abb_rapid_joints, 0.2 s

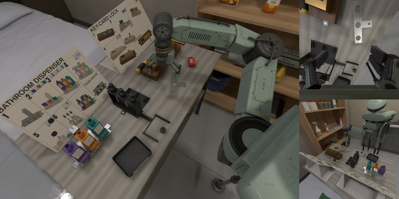R joints 65 105 -71 109 111 -103 -79, 657 -56 936, 0 0 -100, -79 -62 0, 110. Torso joints 566. Base. Camera 258 271 1509, 48 -28 -83, -61 -79 -9
MoveAbsJ [64.8,105.1,-70.5,108.7,111.1,-102.7,-79.2], vmax, fine, tool0;
g_MoveTo 110.1;
Set_torso [566.2];
Set_base [0.0,0.0,0.0];

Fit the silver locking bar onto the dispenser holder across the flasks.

MoveAbsJ [71.1,104.5,-74.0,109.4,109.0,-99.9,-88.6], vmax, fine, tool0;
Set_torso [565.3];
Set_base [0.0,-0.2,0.0];
